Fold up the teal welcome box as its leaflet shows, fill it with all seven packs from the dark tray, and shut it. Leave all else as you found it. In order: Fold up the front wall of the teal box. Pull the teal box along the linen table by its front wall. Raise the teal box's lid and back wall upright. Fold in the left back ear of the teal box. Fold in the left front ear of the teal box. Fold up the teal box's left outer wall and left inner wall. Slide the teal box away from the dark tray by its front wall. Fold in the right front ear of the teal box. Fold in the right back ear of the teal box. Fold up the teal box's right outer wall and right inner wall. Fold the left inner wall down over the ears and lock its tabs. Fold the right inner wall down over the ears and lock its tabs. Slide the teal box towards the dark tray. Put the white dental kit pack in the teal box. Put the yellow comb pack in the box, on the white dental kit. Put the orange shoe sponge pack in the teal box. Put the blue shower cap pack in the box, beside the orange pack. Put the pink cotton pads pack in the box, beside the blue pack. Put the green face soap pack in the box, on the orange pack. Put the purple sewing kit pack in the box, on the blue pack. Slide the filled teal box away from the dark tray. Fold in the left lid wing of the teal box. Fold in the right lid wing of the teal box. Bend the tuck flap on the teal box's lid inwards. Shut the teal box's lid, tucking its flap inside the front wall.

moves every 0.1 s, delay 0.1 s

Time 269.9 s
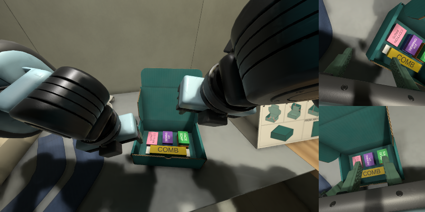C539 R524551306495581558599512493040e604509269 L478576297507595531596485523076e399525293 E507539

L500500500500500500500
R499499500500499499520 L500500500499499499500
R499495501500494495500e498504504 L500500500496494497500
R498491502499489492500e496508507 L499500501493489494500
R498490503498486490500 L499501502492486493500
R497489503499485489500 L499501502491486493500
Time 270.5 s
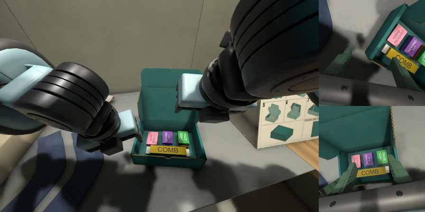C539 R523549307495583556600503504060e602511271 L478576297510596525592482535076e396527292 E507539

R497488502500485489500 L500500501491486493500
R497489502499486489500 L500500501492486492500
R498489502499486489500 L500501501492486492500e490504494
R497488502499486490500 L499501502492486493500
R497488503499486490500 L499500502491486493500
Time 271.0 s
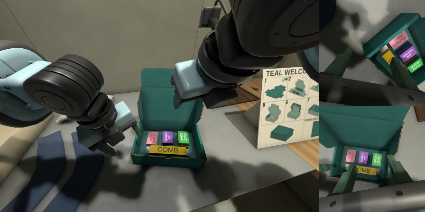C539 R522543308497584554595485529060e600508271 L478576297517598514578478559076e392529290 E507539

R497489503499486489500 L499501502491486493500
R497489502499486489500 L500501502492486492500
R497488502499485490500 L501501503492486492500
R498489503499485490500e493492498 L501502504491486493500
R498489504500486489500 L501503505491486493500
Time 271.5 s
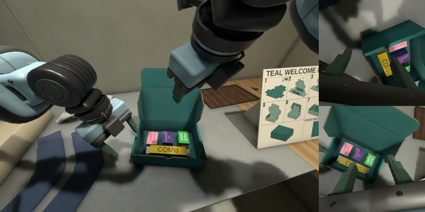C539 R520537309499586551579469553060e596505272 L478576299528596504556480580076e387533287 E507539

R497490505500486489500 L501503506492486492500
R497491507499485490500 L501502506492486492500
R497492512498485491500 L502503507491486493500
R497494515498485491500 L502503507491486493500
R497496519498485491500 L502503507492486493500
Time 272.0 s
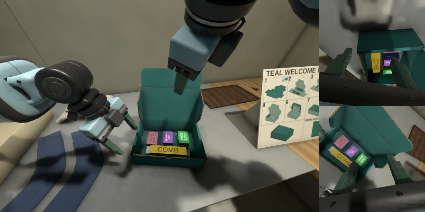C539 R519531314502587549551457575060e590503273 L478578302542591497528490596076e382539284 E507539

R497497523498485491500 L502504507492487493500e493503494
R497498525498484492500 L504509508493489494500e497504497
R498499526498484492500 L506514509495491495500
R498502528498485492500 L506517506
R497507528498486493500 L503517503
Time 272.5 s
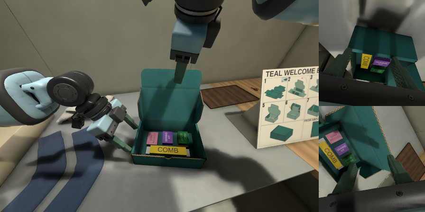C539 R518530325503589545523455586060e585505276 L480582306552585496508500600076e380542283 E507539

R498515524499490495500 L501514501
R500522519500495498500 L500519501
R501523515 L500520500
R501520510501500500485e503507502
R500517497506500499500
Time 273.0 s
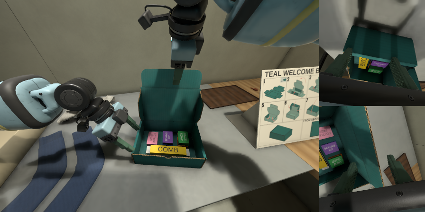C539 R517540337503590544506456590059e582512281 L481585308555583497507500600075e379544283 E507539

R499514485511500499468
R499509488514500500500
R500508499515500500480
R501508508515501499500
R501507513515501499500
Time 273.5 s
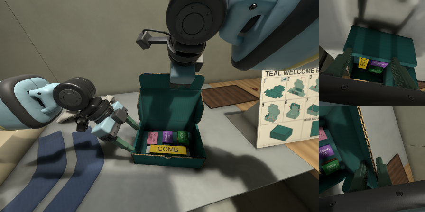C539 R517544333504577564505436577014e589511279 L481584308555583497507500600075e379544283 E507539

R501508516515500499500
R501509518514500499500
R501511519513500499500e500504502
R501512520512500499500
R501513520511500499500
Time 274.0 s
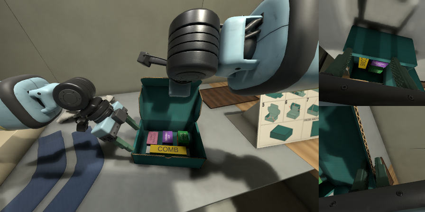C539 R517547340505558582503418557013e590514280 L481584308555583497507500600075e379544283 E507539

R501514520509501500500
R501513518507501500500
R501512515505500500500
R501508510503500500500
R501504505501500500528
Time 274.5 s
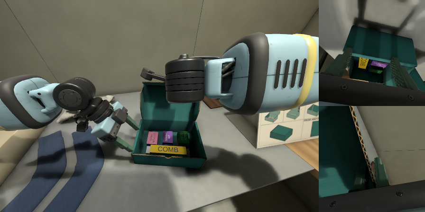C539 R518551347505546588503411546012e589518282 L481584308555583497507500600075e379544283 E507539

R501498496
R500493488498501500500
R500488482
R499484479498500500500e500483492
R499482478498500500500e502482491
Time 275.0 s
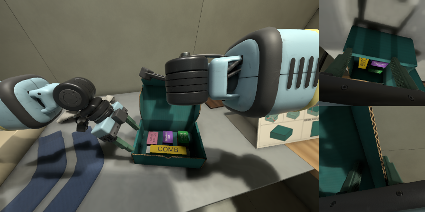C539 R517547341506547588503412547040e590513279 L481584308555583497507500600075e379544283 E507539

R499481477498500500500
R499480477498500500500
R499479479498500500500
R499474486
R500471495e499496498
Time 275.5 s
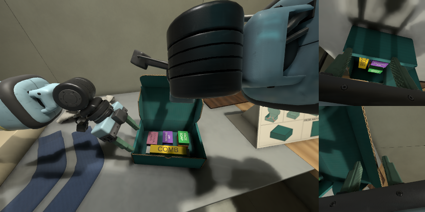C539 R517536328505549587503413549040e590506275 L481584308555583497507500600075e379544283 E507539

R501475510499500500500e498503502
R502486522
R501495524
R501501519
R500503512
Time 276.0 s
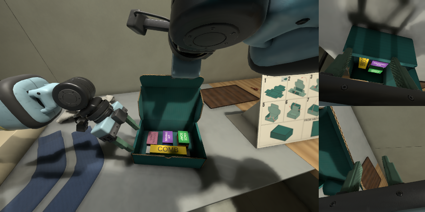C539 R517526333506550586503414550040e590507276 L481584308555583497507500600075e379544283 E507539

hold
hold
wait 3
R501502504
hold
hold
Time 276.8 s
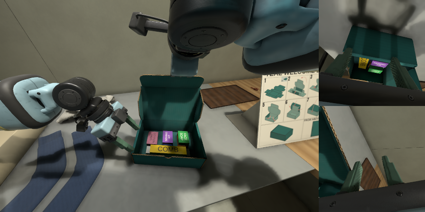C539 R517527336505550586503413550040e590508277 L481584308555583497507500600075e379544283 E507539

hold
R500509500
R500516499
R500519500
R500520502499500500500
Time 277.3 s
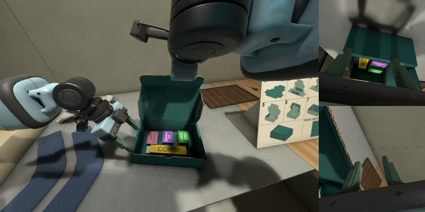C539 R517530335505550587503413550040e590510277 L481584308555583497507500600075e379544283 E507539

R500523506497500500500
R500524507494500500500
R500522498489500501500e499505503
R499520487485500501506e499501501
R499518482483500501500
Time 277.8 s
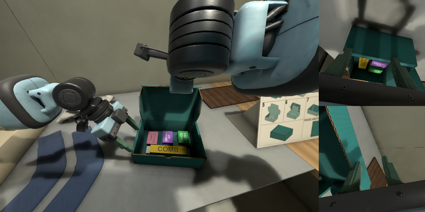C539 R517540335505557582504418557039e590513279 L481584308555583497507500600075e379544283 E507539

R499519481482500501500
R499517485481500501500
R499516489481500501520
R500515493481500501500
R500513495482499501504
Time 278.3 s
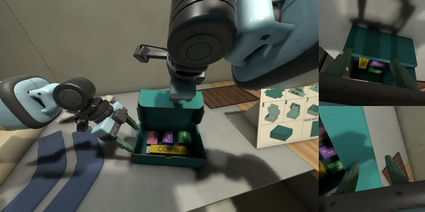C539 R516548325504582557506442582064e589516281 L481584308555583497507500600075e379544283 E507539

R500511498482499501500
R500511500482500501503
R500510500482500501500e493505504
R500510500482500501500
R500509501482500501500
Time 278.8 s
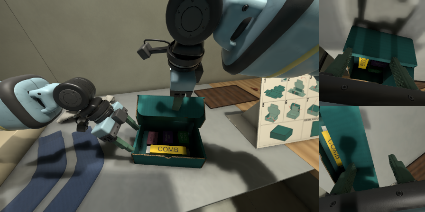C539 R516552322502596528506472596065e585519283 L481584308555583497507500600075e379544283 E507539

R500509501482500501500
R500509501482500501497e489504504
R499509500484500501500e490499502
R499508496491500501491e498499500
R499509490499500501482e507498498
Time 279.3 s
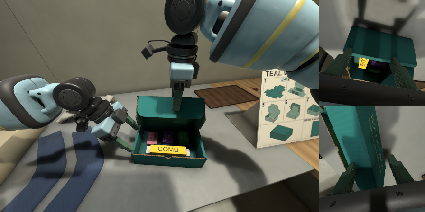C539 R516555321500600497507503600056e580521285 L481584308555583497507500600075e379544283 E507539

R499511485506500500500e514498496
R499511483508500500500
R500508488505500500500
R500505497502500500500
hold
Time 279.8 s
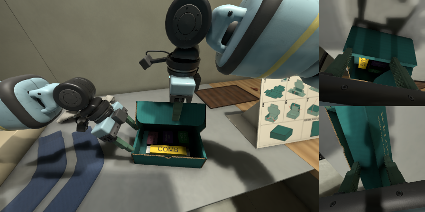C539 R516559314500600505507495600046e586520284 L481584308555583497507499600075e379544283 E507539

hold
hold
R500510495504500500500
R500517488509500499500
R500522486512500499500
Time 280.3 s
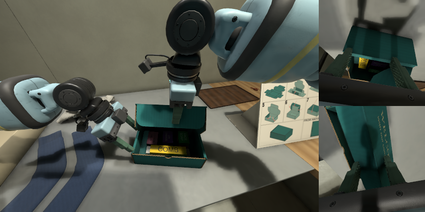C539 R515561311500599511506489599046e587520283 L481584308555583497507500600075e379544283 E507539

R500523487512500499500
R500524489511500500500
R500523492511500500500
R500521495511500499500
R500519497510500499500
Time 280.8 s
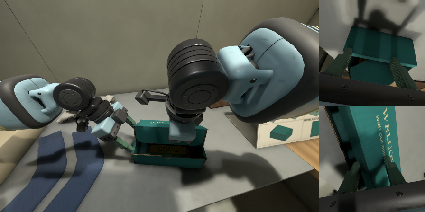C539 R515571304502594533506467594046e591521282 L481584308555583497507499600075e379544283 E507539

R500516498506500500500
R500513499503500500500
R501512499e499499500
R500511499500500500503e499499500
R500510499498500500500e500506502
